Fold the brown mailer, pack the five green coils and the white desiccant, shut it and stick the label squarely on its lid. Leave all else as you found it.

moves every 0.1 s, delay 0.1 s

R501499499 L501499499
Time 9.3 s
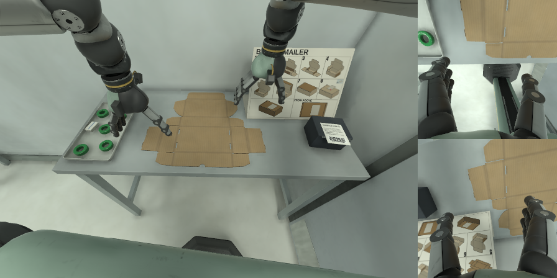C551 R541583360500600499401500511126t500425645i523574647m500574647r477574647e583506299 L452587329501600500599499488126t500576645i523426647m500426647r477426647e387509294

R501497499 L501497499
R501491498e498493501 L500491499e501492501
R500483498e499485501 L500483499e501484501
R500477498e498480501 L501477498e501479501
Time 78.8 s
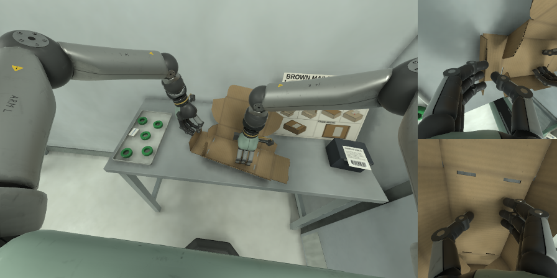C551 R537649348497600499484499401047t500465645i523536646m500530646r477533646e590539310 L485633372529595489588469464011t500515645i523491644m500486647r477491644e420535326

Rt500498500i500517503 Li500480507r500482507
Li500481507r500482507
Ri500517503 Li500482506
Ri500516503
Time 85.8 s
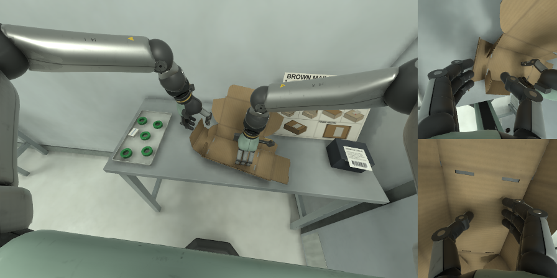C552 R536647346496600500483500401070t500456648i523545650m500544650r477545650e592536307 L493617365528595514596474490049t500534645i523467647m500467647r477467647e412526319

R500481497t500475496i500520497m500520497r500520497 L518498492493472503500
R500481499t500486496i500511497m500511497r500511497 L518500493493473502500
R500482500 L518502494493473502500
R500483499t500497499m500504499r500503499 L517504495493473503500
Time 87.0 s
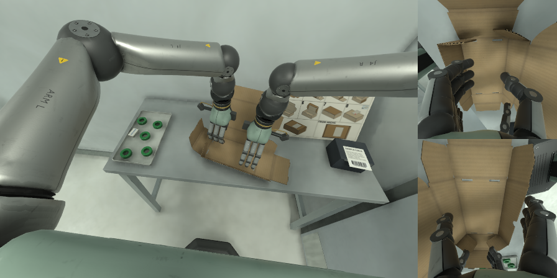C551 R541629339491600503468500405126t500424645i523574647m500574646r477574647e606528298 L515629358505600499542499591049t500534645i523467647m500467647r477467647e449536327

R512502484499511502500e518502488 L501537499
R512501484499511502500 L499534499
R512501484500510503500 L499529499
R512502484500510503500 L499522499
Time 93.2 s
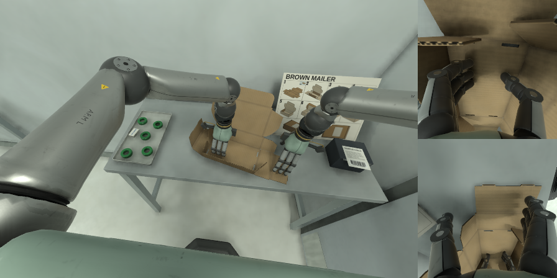C551 R575644344487599506479503402126t500424645i523574647m500574646r477574647e623538288 L516649359503600499538500593050t500534645i523467646m500467647r477467647e454548329

R486502486501490499500
R489501481501494500500 Lt500507501
R489501480501495500500
R485502483500493500500t500503501
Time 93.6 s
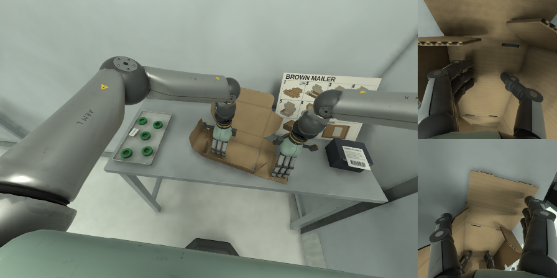C551 R570644338487599507493506400126t500422644i523574647m500574646r477574647e624538286 L516649359503600499538500593050t500534645i523467646m500467647r477467647e454548329

R481502488500492500500
R479502493500491499500t500503501
R480502498500492499500t500502501
R480501503500493500500t500502501e485496514
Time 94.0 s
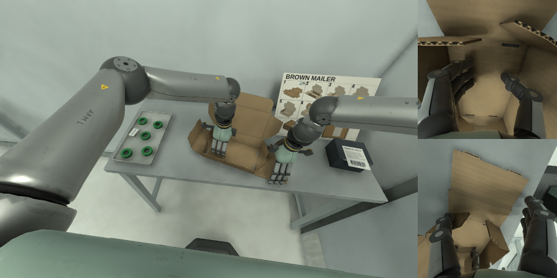C551 R562645333487599506505507400126t500424645i523574647m500574646r477574647e622538289 L516649359503600498538500593050t500534645i523467646m500467647r477467647e454548329

R484501505500494501500e489496510 Lt500507500
R501501501502499504500e509503491
R520501495502504509500
R530497493499507515500t500499500
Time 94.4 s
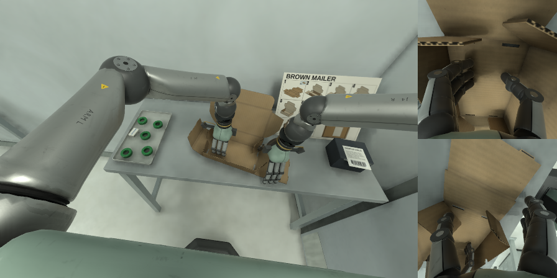C551 R560645333483598507509509401126t500426646i523574647m500574646r477574647e626539284 L517649359503600498537501593051t500536645i523467646m500467647r477467647e455547329

R527492496495507520500 Lt500505501i500498503
R520489502493507522500t500498499
R514489509494507523500
R507490519498506524500 Lt500504501
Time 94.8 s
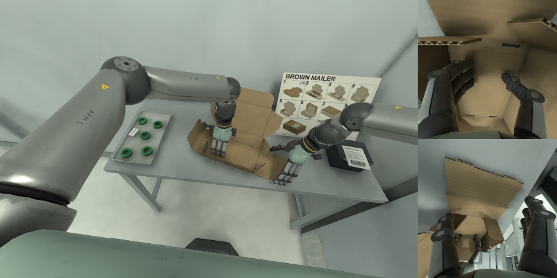C551 R569641333455589504496502400126t500425645i523574647m500574646r477574647e636544269 L516649359502600498537501593051t500536645i523467646m500467647r477467647e454548329

R501493524501506522500
R499496517501504514500 Lt500503501
hold
hold
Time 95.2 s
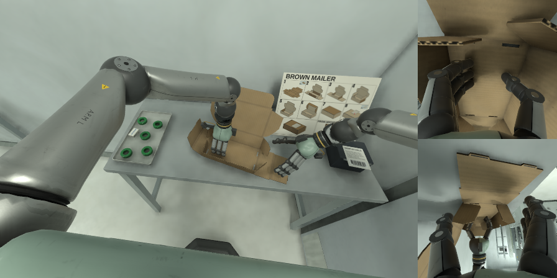C551 R570637340433574507489500401126t500424645i523574647m500574646r477574647e637549267 L516649359502600498537501593051t500535645i523467646m500467647r477467647e454548329

Lt500503501i500498503
hold
Rt500496498i500505498m500505498r500505498
Rt500487492i500514493m500514493r500514493 Lt500502501
Rt500478484i500523486m500523486r500523486
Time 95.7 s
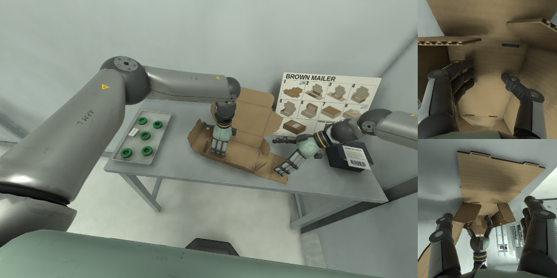C551 R570638340433574508489500401126t500423644i523576646m500576646r477576646e637549267 L516649359502600498537501593051t500535645i523467646m500467647r477467647e454548329

Rt500477482i500523484m500524484r500524484 Lm500498500
Rt500482485i500517487 Li500498503
Ri500509493
Rr500503497
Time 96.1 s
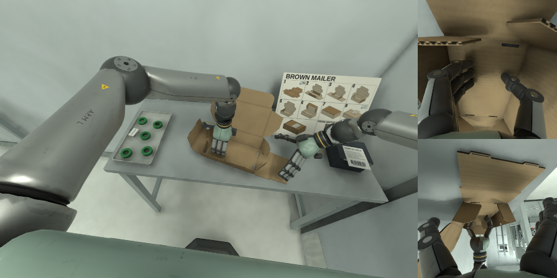C551 R570638340433574508489500401126t500401628i523600630m500600630r477601630e637549267 L516649359502600498537501593051t500535645i523467646m500466647r477467647e454548329

hold
R498502502
R490510506498500500500 Lt500502501
R482518511496500500500
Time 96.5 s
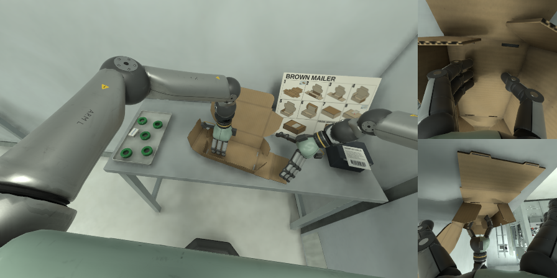C551 R570638341433574508489500401126t500398625i523602629m500602629r477602629e636550270 L516649359502600498537501593051t500535645i523467646m500466646r477467647e454548329

R479519513496500500500
R479516512497500500500 Lm500500501
R479512509e488505518 Lt500502501
R480509506e491503514
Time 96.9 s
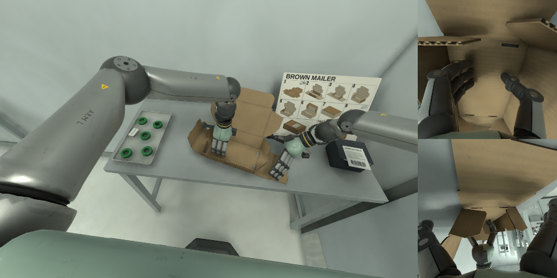C551 R561646345433574503489494401126t500397625i523602629m500602629r477602629e630553279 L516649359502600498537501593051t500535645i523466646m500466647r477467647e454547329

R484505499 Lm500501500
R488502491500501500500
R491500489500502500500
R490501490500504500500
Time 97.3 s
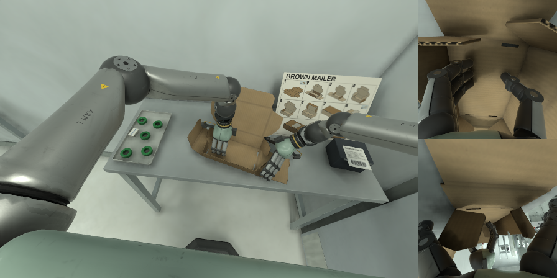C551 R554648343433574504488494401126t500397625i523602629m500602629r477602629e630554279 L516649359502600498537501593051t500535645i523466646m500466647r477467647e454547329

R489501495501509500500 Lm500501500
R489500499502513500500
R493500501501509500500 Li500499503m500502500
Lt500501501
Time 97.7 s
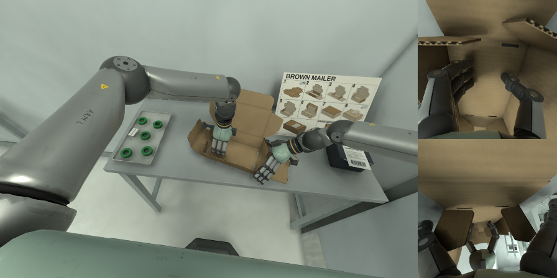C551 R550648342434574515474496404126t500397624i523602629m500602629r477602629e633556275 L516649359502600498537501593051t500535645i523467646m500466647r477467647e454547329

hold
hold
R498500502500501500500t500504503i500496502m500496502 Lm500502500
R497500503501502499500t500507507i500492505m500492505
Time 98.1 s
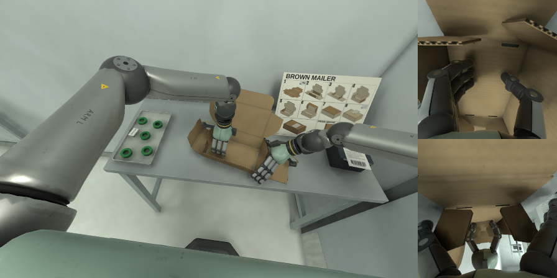C551 R550648342434574515473496404126t500398625i523602629m500601629r477602629e633556275 L516649359503600498537500593050t500535645i523467646m500467647r477467647e454547329

R496499503501502499500t500510509i500489506m500489506
R496499504501502499500t500511509i500489507m500489507
Rt500513510i500488508m500488508 Lm500502500
Rt500512510i500489508m500489508
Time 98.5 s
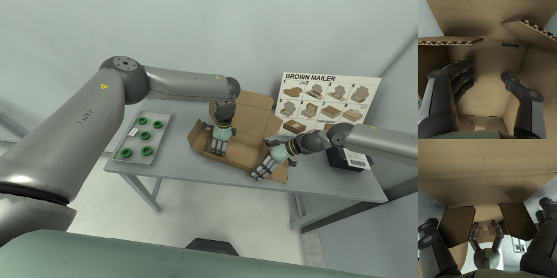C551 R550647343436574519470498405126t500405632i523589637m500589637r477603628e633556274 L516649360502600499537500593050t500535645i523467646m500467647r477467647e454547329

R495501501500500500500t500499500i500495504m500495504
Rt500497497i500496503m500496503 Lt500501500
Rt500506503i500499500m500498500r500497502
Rt500503503i500494504m500494504r500495505
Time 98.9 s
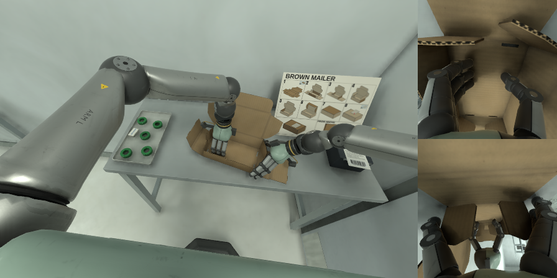C551 R550647343435574519469498405126t500406632i523582642m500583641r477602629e633556274 L516649360502600498537501593050t500535645i523467646m500467647r477467647e454547329

Rt500506505i500489504m500487505r500490508
Rt500504504i500489504m500482507r500490508
Ri500492502m500484506r500492506
Rt499505504i500490503m500490504r500495504 Li500499503
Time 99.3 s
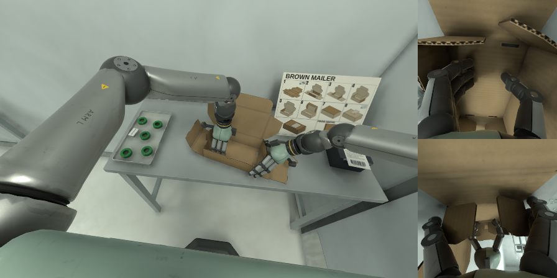C551 R550647343435574519469497405126t500406634i523575645m500575645r477593636e633556274 L516649360502600498537501593050t500535645i523467646m500467647r477467647e454548329

Rt499505504i500488503m500493503
Rt499505504i500485504
hold
hold
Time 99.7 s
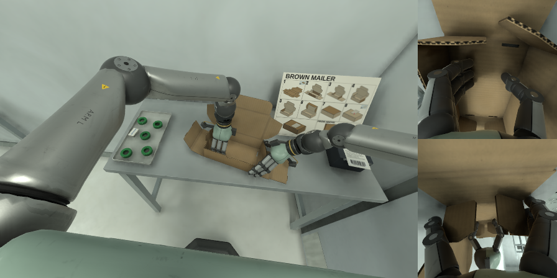C551 R550647343435574519469497405126t500406634i523572645m500575645r477592637e633556274 L516649360502600498537501593050t500535645i523467646m500467647r477467647e454548329

Lt500500501
Lm500501500
hold
hold
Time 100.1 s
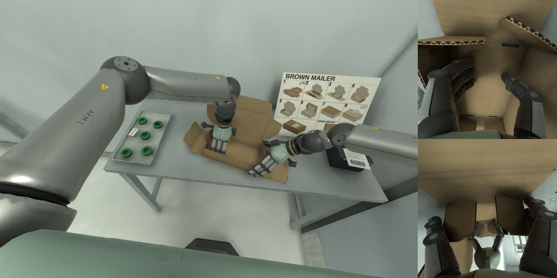C551 R550647343435574519469497405126t500407635i523572645m500575645r477592637e633556274 L516649360502600498537501593050t500535645i523467646m500467647r477467647e454548330

hold
L498513498
L498508498
Rr500498501 L498504498m500499500
Rr500496503 L498498497t500499500m500499500
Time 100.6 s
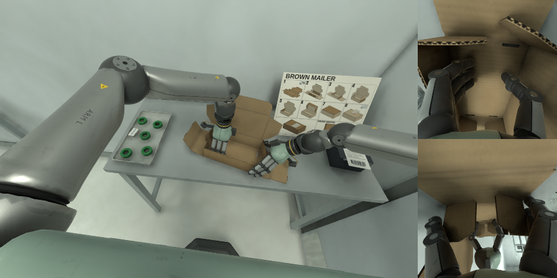C551 R550647343435574519469497405126t500407635i523572645m500575645r477592637e633556274 L515648359502600498537501593050t500535646i523468647m500468647r477467647e453547329

Rr500494504 L498487496502501497500
Rr500493504 L498476497504501497500
Rt500502501i500490503m500496501r500495503 L496469498505502497500i500500498
Ri500491503m500491503r500495503 L495468497505503497500t500500499i500501497
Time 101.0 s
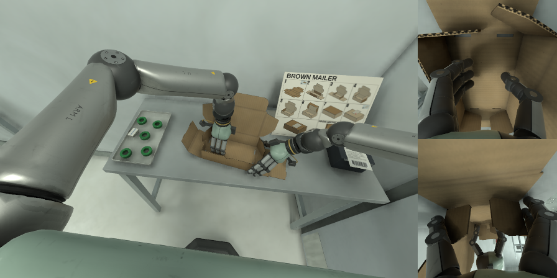C551 R549647342435574517470496405126t500410637i523570646m500570647r477586641e633555273 L515641357505600501539497592050t500535646i523466649m500467647r477467647e447541328

L491469500504504497500
L485470503504506497500
L475477507504510497500e470483496
Rt500503502m500496501 L466484510503514497500e464486494
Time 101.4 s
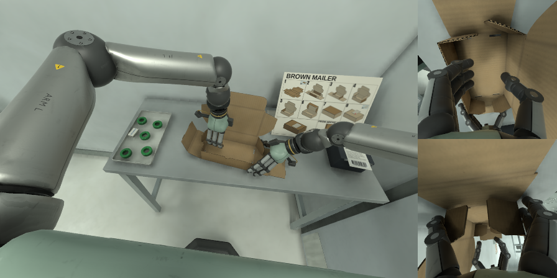C551 R549647342435574517470496405126t500410637i523569646m500566649r477583643e633555273 L510628358510599508546488588050t500535645i523467646m500467647r477467647e435533327

Rt500504503m500497501 L462492514502515498500
L463500515501514499500
Rt500505503 L467507517501513500500
Ri500492502 L472512516502511500500
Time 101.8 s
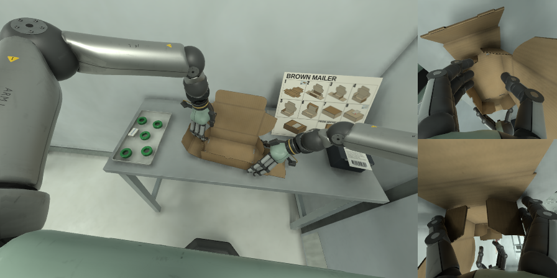C551 R549646342435574517470496405126t500411638i523569646m500566649r477582643e634556273 L495626365514599509563484576050t500535645i523467646m500467647r477467647e422531324

L483509509501507500500
L494503502
R500503499m500495501
Rt500502502m500492502
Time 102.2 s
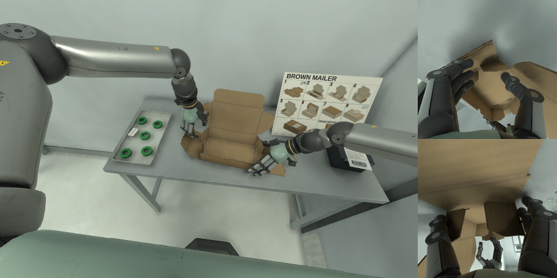C551 R549647342435574517470496405126t500414639i523569646m500565649r477582643e634556273 L489629368515598508570483570050t500535645i523467646m500467647r477467647e419532324

Rt500503502m500490502
Rm500492502
Rt500504502m500497500 L499499499
Rt500504502i500491502m499501500
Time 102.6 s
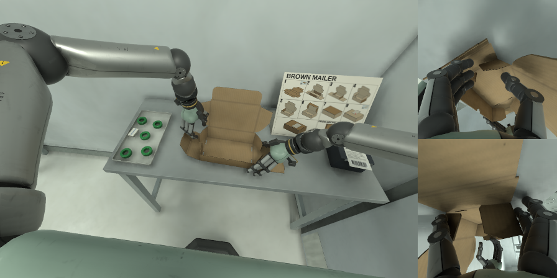C551 R549647342435574517470496405124t500416641i523569646m500557651r477582643e634556273 L489629368515598509570483570050t500535645i523467646m500467647r477467647e419532324

L499499499
hold
Rt500503501
Rt500503502
